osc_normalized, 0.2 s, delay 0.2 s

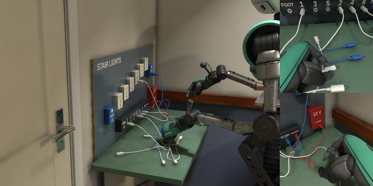R 455 -143 959, 43 41 -80, 70 -71 1, 14, tips 15 27 124, 16 68 125, 6 43 74, -10 40 66, -22 39 60. L 443 122 814, 19 -56 -80, -95 -32 0, 0, tips 16 -36 124, 16 -58 125, 6 -44 72, -10 -40 64, -21 -39 57. Base. Camera -159 1525 1389, 47 -85 -23, -87 -48 1

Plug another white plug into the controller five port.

[0.000, 0.000, 0.000, 0.000, 0.000, 0.000, 0.71, 0.000, 0.000, 0.000, 0.000, 0.000, 0.000, 0.000, 0.000, 0.000, 0.000, 0.000, 0.000, 0.000, 0.000, 0.000, -0.001, 0.006, 0.046, 0.000, 0.000, 0.000, 1.00, 0.000, 0.000, 0.000, 0.000, 0.000, 0.000, 0.000, -0.001, -0.006, 0.000, 0.001, -0.013, 0.000, 0.000, 0.000, 0.000, 0.000, 0.000]
